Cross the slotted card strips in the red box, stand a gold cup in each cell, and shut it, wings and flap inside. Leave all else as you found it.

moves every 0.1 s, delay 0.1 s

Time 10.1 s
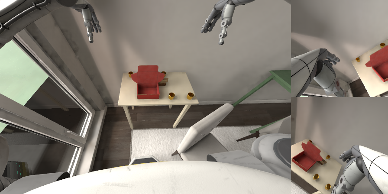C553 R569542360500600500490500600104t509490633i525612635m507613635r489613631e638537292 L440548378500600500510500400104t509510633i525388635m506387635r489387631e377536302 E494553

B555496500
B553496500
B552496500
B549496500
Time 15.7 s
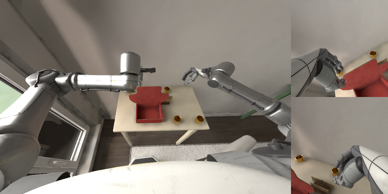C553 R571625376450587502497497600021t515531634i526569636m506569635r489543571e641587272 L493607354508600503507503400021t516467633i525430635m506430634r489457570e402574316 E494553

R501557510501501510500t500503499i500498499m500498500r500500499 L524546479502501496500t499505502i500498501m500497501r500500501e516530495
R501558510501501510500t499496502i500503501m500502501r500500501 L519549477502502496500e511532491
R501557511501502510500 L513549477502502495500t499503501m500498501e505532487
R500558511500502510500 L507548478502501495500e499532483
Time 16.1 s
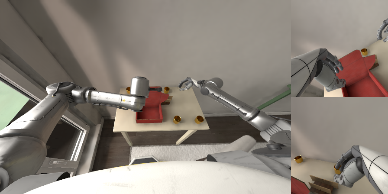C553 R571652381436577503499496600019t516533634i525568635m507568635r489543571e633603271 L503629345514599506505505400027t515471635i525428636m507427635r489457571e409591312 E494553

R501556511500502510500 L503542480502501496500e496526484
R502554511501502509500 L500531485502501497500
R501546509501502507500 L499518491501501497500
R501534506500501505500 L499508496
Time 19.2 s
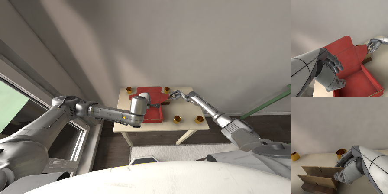C553 R561688387424565504502496600007t517540635i525562636m507564635r489543571e611621280 L505643339519598508504507400027t515471635i525428636m507427636r489457571e407602305 E494553

Rt501506500i500494500m500495500
Ri500494499m500495500
Rt500501499i500498499m500495500
Rt501508497i499495498m500498498
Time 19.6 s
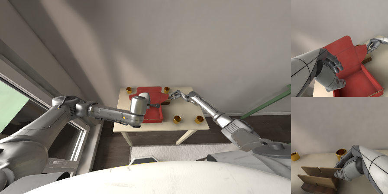C553 R561688387424565505502496600000t517542635i526558636m507559636r489543571e611621281 L505643339519598508504507400027t515471635i525428636m507427636r489457571e407602305 E494553

Rt502514495i498493497m500497497r500500497
Rt502519494i498491497m499495497
R500499500t502517494r500500497
R500493500t502516494r500500497
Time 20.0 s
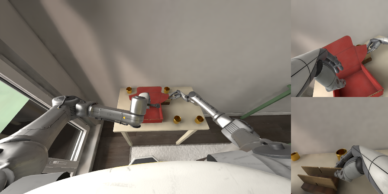C553 R561687387424565504502496600000t517544635i526558636m506559635r489544568e611621281 L505643339519598508504507400027t515471635i525428636m507427636r489457571e407602305 E494553

R500485499t502516494m500494497r500500497
R504476498t502516494r500500497
R511471497t502516494r500501497
R525470493t502516494r500501497e529478491
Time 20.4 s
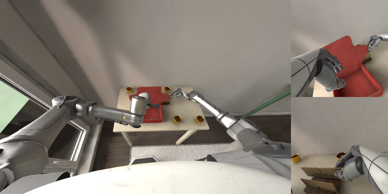C553 R563678387425566505502496600000t517544635i526558636m507559635r489544564e618617279 L505643339519598508504507400027t515471635i525428636m507427636r489457571e407602305 E494553

R538474488t502516494r500501497e530478487
R545476485t502516494
R546477482t502516494r500501498
R543480475t502516494i497490496
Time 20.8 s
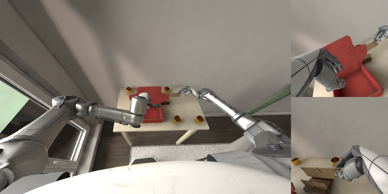C553 R580668381425566505503496600000t517544635i526558636m507559635r489545561e629609271 L504643339519598507504507400027t515471635i525428636m507427636r489457571e407601305 E494553

R537485467t502516494r500502499
R522490458t502516494
R505495452t502516494e522481462
R484499454t502516494
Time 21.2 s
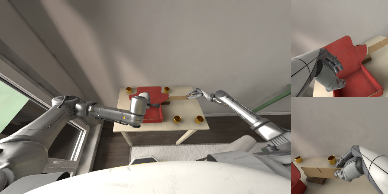C553 R590663368425566505503496600000t517544635i526558636m507559635r489547560e636604260 L504643339519598507504507400027t515471635i525428636m507427636r489457571e406601305 E494553

R467501460t502516494
R457502467t502516494e510484489
R453500472t502516494e498508482
R449498476t502516494
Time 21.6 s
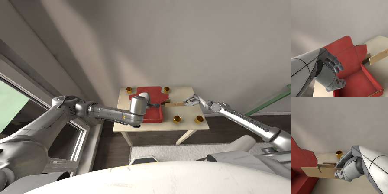C553 R575663351425566504502496600000t517544635i526558636m507559635r489547560e641599248 L504643339519598507504507400027t515471635i525428636m507427636r489457571e407602305 E494553

R448497479t501516494
R448496482t501516494
R448495485t501516494
R449495487t501516494
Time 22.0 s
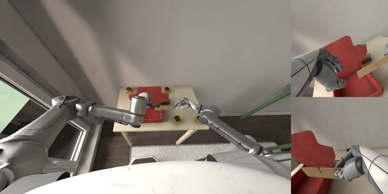C553 R553661344425566504502496600000t517544635i526558636m507559635r489547560e627620237 L504643339519598508504507400027t515471635i525428636m507427636r489457571e407602306 E494553

R452495488t501516494
R463496490t501516494
R475498493t501516494
R487499496t501516494
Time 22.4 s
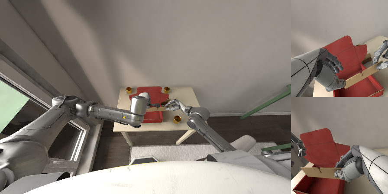C553 R538659340425566505502496600000t517544635i526558636m507559635r489547560e615630233 L505643339519598508504507400027t515471635i525428636m507427636r489457571e407602306 E494553

Rt501516494
Rt501516494
R499501499t501516494
Rt501516494 L499502499
Rt501516494 L500509497501499500500
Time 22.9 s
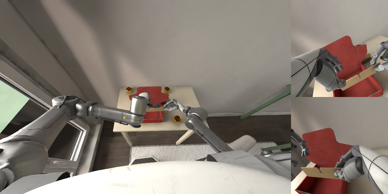C553 R537659340424565504502496600000t517544635i526558636m507559635r489547560e614631233 L505643339519598508504507400027t515471635i525428636m507427636r489457571e407602306 E494553

Rt501516494 L501518496502499499500
Rt501516494 L503526497502499498500e503510494
Rt501516494 L504529499
Rt501516494 L504526501501499499500
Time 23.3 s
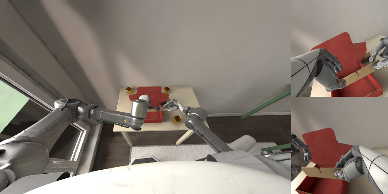C553 R537659340424565504502496600000t517544635i526558636m507559635r489547560e614631233 L506651338520597510505509401027t515471635i525428636m507427636r489457571e408607303 E494553

Rt501516494 L503521501
Rt501516494 L501513500
Rt501516494
Rt501516494 L499501499
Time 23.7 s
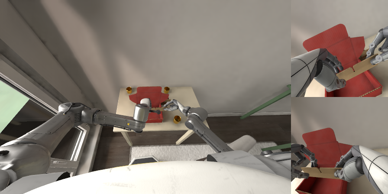C553 R537659340424565504502496600000t517544635i526558636m507559635r489547560e614631233 L507658339521597510506509401027t515471635i525428636m507427636r489457571e410610301 E494553

Rt501516494 Lt500497500i500502500m500502500
Rt501516494 Lt501494500i500506500m500505500
Rt501516494 Lt501494500m500505500
Rt501516494 Lt501495500i500506500m500506500
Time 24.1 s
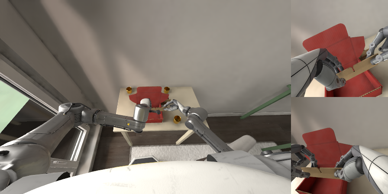C553 R537659340424565504502496600000t517544635i526558636m507559635r489547560e614631233 L507658339521597510506509401018t516466635i525433636m507432636r489457571e410610301 E494553

Rt501516494 Lt501495500i500506500m500506500
Rt501516494 Lt501495500i500506500m500506500
Rt501516494 Lt501495500i500507500m500506500
Rt501516494 Lt501495500i500507500m500506500
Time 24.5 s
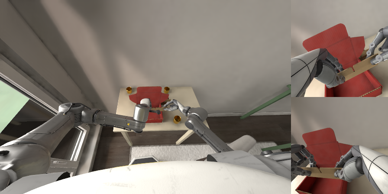C553 R537659340424565504502496600000t517544635i526558636m507559635r489547560e614631233 L507658339521597510506509401004t517460635i525440636m507439636r489457571e410610301 E494553

Rt501516494 Lt501495500m500506500
Rt501516494 Lt500499500i500503499m500501500
Rt501516494 Lt501493497i499505498m500502498r500500499
Rt501516494 Lt501488495i499507497m500504497r500500497
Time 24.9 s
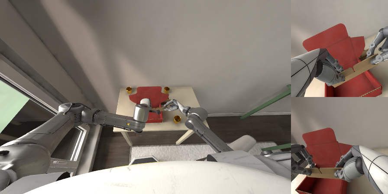C553 R537659340424565504502496600000t517544635i526558636m507559635r489547560e614631233 L507658339521597510506509401000t517459635i526443636m507442636r489457571e410610301 E494553

Rt501516494 Lt502485494i498508496m500506496
Rt501516494 Lt501486495i498508497r500500497
Rt501516494 Lt501486495r500500497
Rt501516494 Lt501486495r500500497
Rt501516494 Lt501486495i497509497r500500497
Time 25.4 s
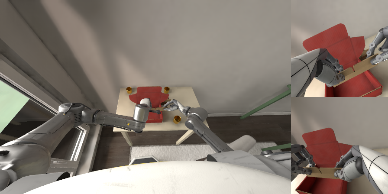C553 R537659340424565504502496600000t517544635i526558636m507559635r489547560e614631233 L507658339521597510506509401000t517458634i526443636m507443635r489457566e410610301 E494553

Rt500513496i499493498m500496498 Lt501486495r500499497
Rt500505498i499497499m500498499 Lt501486495m499505498r500499497
Rt500499500i499500500m499500500 Lt501486495r500499497
Ri499501500m500501500 Lt501486495r500499498
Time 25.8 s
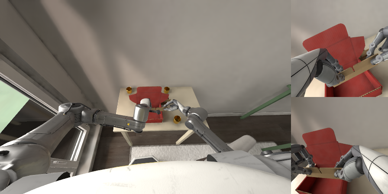C553 R537659340424565504502496600000t517543635i526558636m507559635r489547560e614631233 L507658339521597510506509401000t517458634i525443636m507443635r489456563e410610301 E494553

Lt501486495
Rt500500499i500501500m500501500 Lt501486495r500498499
Rt500498500i500503500m500503500 Lt501486495
Rt499493500i500507500m500506500r500499503 Lt501486495
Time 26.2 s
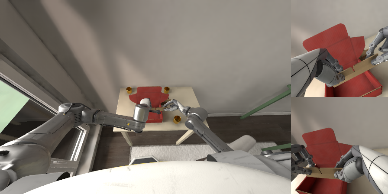C553 R537659340424565504502496600003t517541635i525560636m507561635r489547560e614631233 L507658339521597510506509401000t517458634i525443636m507443635r489454560e410610301 E494553

Rt499493500i500506499m500506500r500499505 Lt501486495
Rr500499506 Lt501486495
Rt500499499m500501500r500499506 Lt501486495
Rm500499500r500498505 Lt501486495
